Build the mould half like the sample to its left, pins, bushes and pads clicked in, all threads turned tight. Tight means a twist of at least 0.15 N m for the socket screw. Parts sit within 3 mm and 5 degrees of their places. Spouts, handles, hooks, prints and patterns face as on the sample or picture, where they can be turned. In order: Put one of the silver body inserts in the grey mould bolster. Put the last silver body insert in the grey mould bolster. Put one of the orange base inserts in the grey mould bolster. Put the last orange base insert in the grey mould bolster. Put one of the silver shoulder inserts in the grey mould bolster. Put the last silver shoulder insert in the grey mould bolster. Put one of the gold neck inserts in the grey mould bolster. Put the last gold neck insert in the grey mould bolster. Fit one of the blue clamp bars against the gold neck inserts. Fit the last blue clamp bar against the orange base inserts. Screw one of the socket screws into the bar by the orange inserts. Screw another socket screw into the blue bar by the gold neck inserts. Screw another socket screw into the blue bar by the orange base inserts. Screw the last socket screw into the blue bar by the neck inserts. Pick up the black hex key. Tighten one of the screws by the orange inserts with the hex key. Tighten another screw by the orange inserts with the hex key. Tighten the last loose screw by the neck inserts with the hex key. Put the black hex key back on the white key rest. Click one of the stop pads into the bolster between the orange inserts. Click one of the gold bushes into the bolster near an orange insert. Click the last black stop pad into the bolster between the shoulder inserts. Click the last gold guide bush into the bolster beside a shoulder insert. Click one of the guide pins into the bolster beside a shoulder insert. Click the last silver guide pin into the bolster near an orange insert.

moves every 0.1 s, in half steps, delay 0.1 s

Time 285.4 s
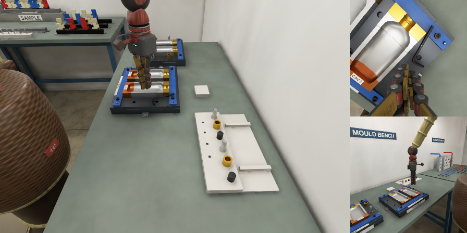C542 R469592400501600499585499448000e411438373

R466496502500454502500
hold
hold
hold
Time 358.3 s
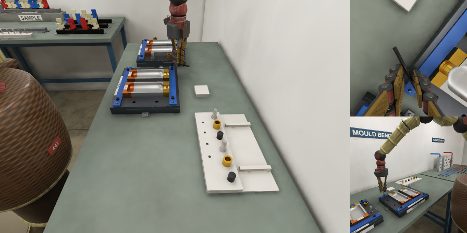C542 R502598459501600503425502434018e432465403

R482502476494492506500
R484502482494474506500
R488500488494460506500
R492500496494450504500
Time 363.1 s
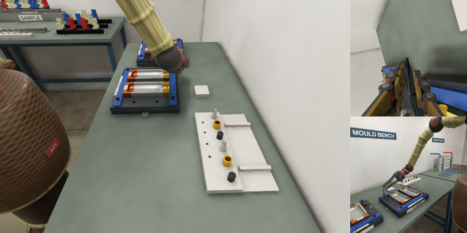C542 R507597449519550585479586454017e436476372

R512498494
R518498492
R518500492
R514500496
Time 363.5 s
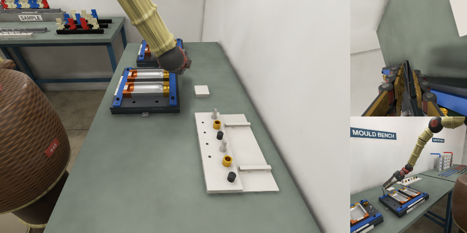C542 R510597448519550585479586454017e438477371

R508504504
R506506514
R504510522
R504510526
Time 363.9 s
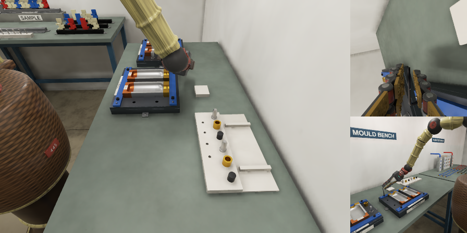C542 R512599450519550585479586454017e440480373

R502508520
R500504512
R500498504
hold
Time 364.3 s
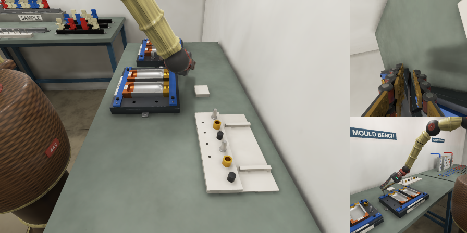C542 R513601454519550585479586454017e440482375

hold
R496496498500500500483
hold
hold
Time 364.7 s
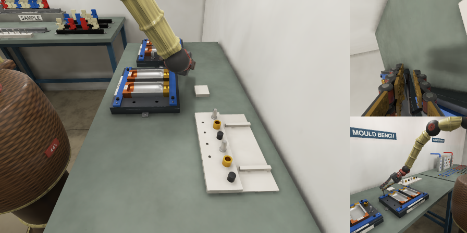C542 R514601454519550585479586454017e440482375

R498496498
hold
hold
hold
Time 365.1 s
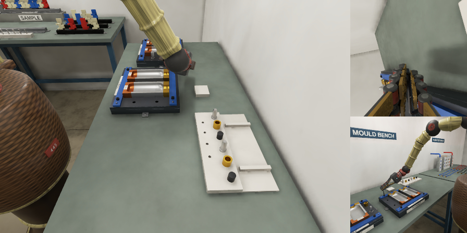C542 R513601454519550585479586454005e440482375

hold
hold
hold
hold
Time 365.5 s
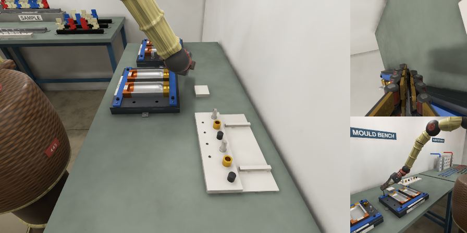C542 R513601454519550585479586454005e440482375

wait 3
R498494498
R498490498502500502500
R498488498
R498486498502500504500
R496490498
hold
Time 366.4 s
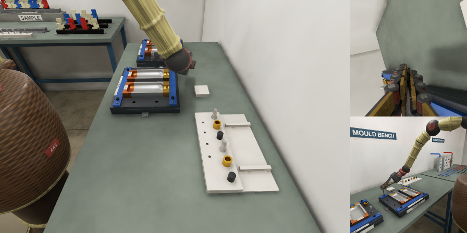C542 R514600454518550585478586454005e440482374

hold
hold
R498486498
R498474498
R498456498
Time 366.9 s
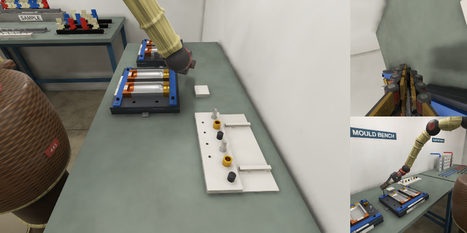C542 R513599454518550585477586454005e440481374

R498444498498498498500
R500444496490494492500
R502456494482488486500
R504476492470478478500
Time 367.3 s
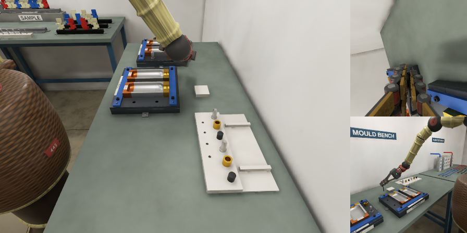C542 R514589454518553583482585450005e436471373

R504492488458468472500
R508498486452460468500
R508498486448454468500
R508498484448450470500
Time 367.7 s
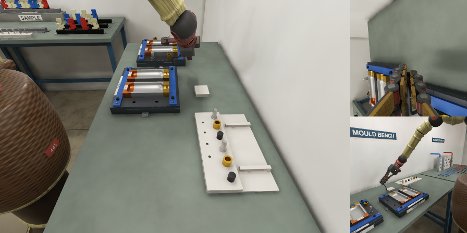C542 R515588452513569571507571430005e435466376

R508498482448446472500
R508498482448444474500
R508498482446444474500
R510498482448444470500
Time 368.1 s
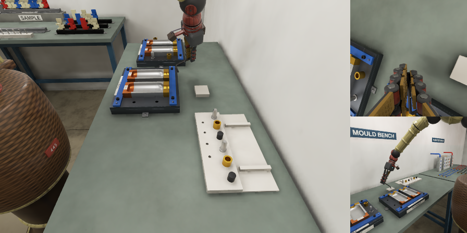C542 R518588449506591542552533421005e436462384

R510498482452444464500
R510496482456444460500
R510496482460442458500
R510494484462442458500
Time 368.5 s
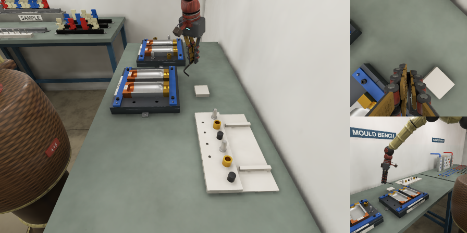C542 R520588446516597518580498440005e433461389

R510498484460444460500
R510500486460448464500
R508508486462454470500
R504524488470466476500
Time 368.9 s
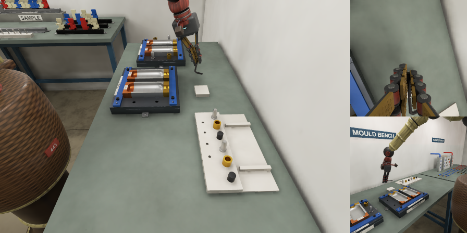C542 R523588443539592503591463480005e427460394

R502540492478478484500
R498558494488490492500
R498566496
R496566496
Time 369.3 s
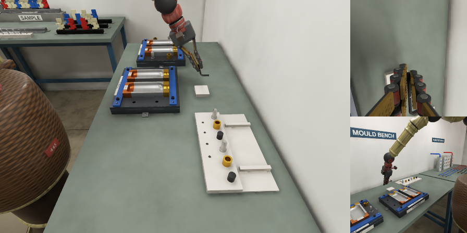C542 R524598442549587495587451503005e427468398

R496558496
R496542496
R496526496500498498500
hold
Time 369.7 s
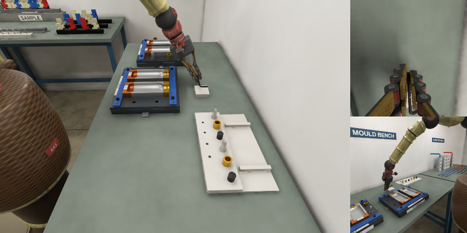C542 R524609442549587495587451503005e429475400

R496500498500500500500
hold
hold
hold
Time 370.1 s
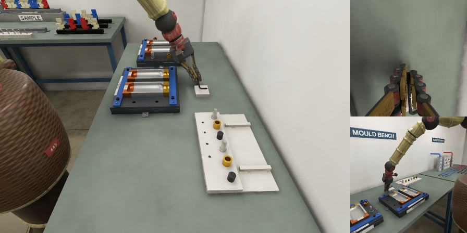C542 R524610442550587496587451503005e429476400

hold
R498498498
R498500500
R500506502500498500500
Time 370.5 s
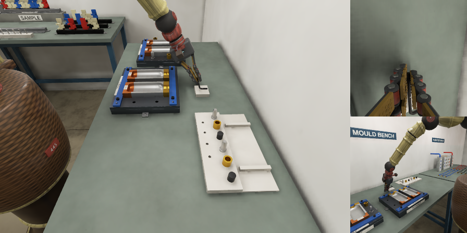C542 R524611442549587495587451503005e430476400

R500510502
R498514500
R498514498
R496510498
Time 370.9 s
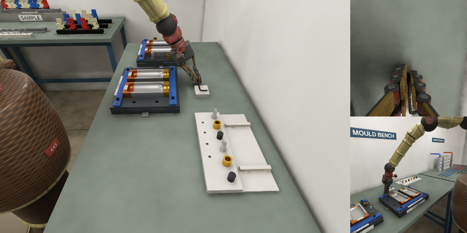C542 R524614443549587496587451504005e430479401

R496504498
R496502498
hold
hold
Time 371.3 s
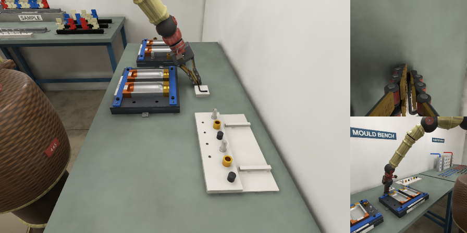C542 R524615443550587495587450505005e431479401

R498502496502500500510
R498502496502500500507
hold
hold
hold
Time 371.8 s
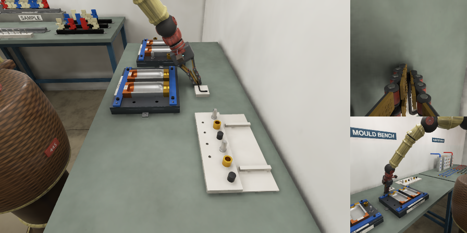C542 R524615443550586496587450505005e431479401

R498500498
hold
hold
R496500498
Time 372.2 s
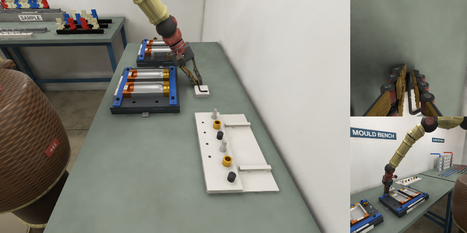C542 R524614443550587496587450504013e431479401

R494494498
R490486498
R484476498
R484472498
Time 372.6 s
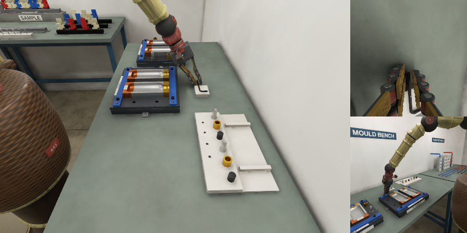C542 R523613443550587496587450504013e429477401

R488476498
R492486498
R496492498
hold
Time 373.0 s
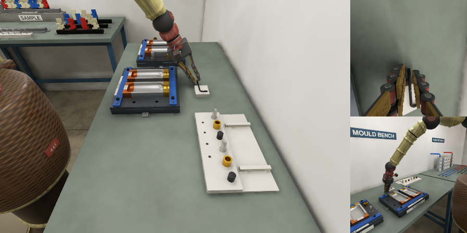C542 R521610443550587496587450504013e428475400

hold
hold
R498482498
R498466498
R498442498
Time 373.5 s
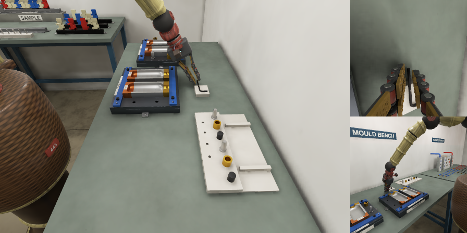C542 R521610443550587496587451504013e428474400

R496430494500500500518
R500434482500500502500
R504456462500500508500
R512480428500500514500
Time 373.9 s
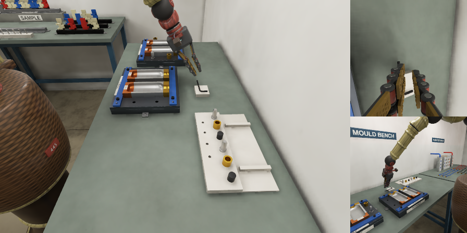C542 R521597441549587496587451504015e426464396

R518492400500500518500
R520498376502500520500
R521498364502500522500
R521496360502500524500
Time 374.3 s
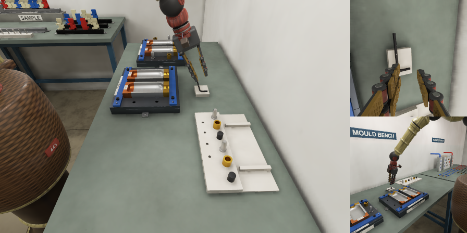C542 R526595420538593497593462504031e432458383

R521496360500500526500
R521496362500498526500
R521498362500498524500
R523496362502500524500
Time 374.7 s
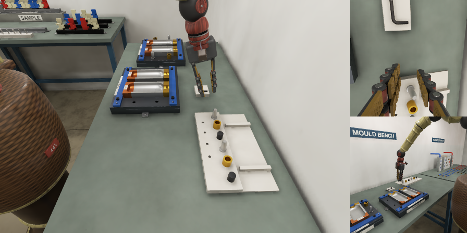C542 R530595391521598498598479504031e441458368

R521496362502500522500
R519500372500500522500
R516506390500500518500
R512512422500500512500
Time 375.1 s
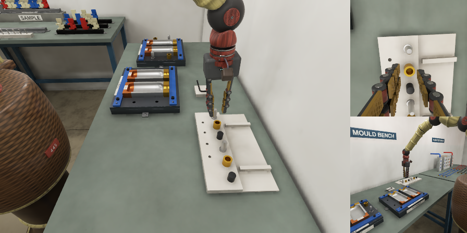C542 R535596364505600500600495504031e449464354

R506516452500500508500
R500510478
hold
hold
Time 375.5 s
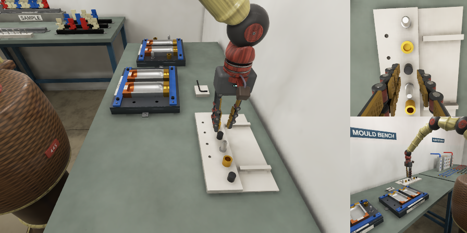C542 R537599356499600501600501504031e451467351

hold
hold
hold
hold
R498498498
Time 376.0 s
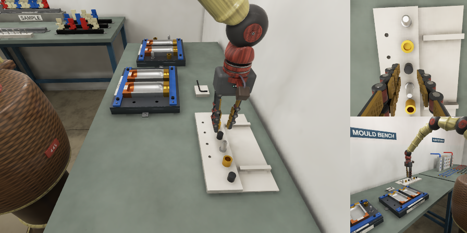C542 R537599356500600500600500504031e451467351

R498502498
R498514498
R498522498
R498530498
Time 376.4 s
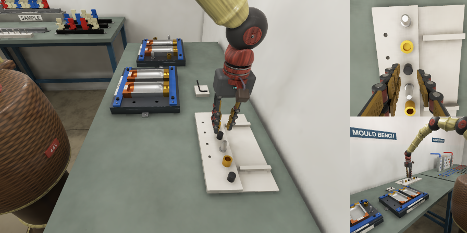C542 R537602356500600500600500504031e452469351

R498528498
R498522498
R498508498
R496502498
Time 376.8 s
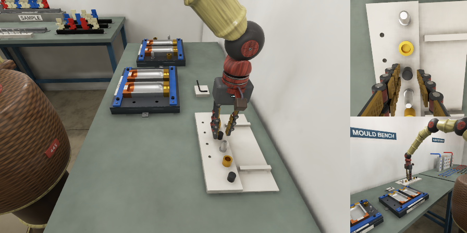C542 R537607355500600500600500504031e454472351

hold
hold
R498496498500500500469
hold
hold
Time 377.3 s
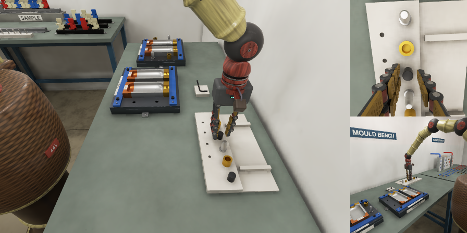C542 R537607355500600500600500504031e454472351

hold
hold
hold
hold
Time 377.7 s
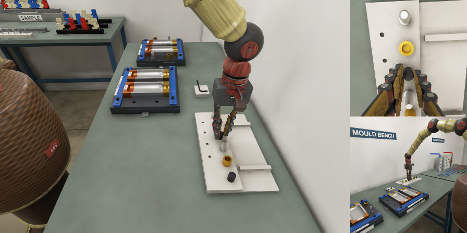C542 R537607355500600500600500504019e454472351

hold
hold
hold
R498492498
R498484498
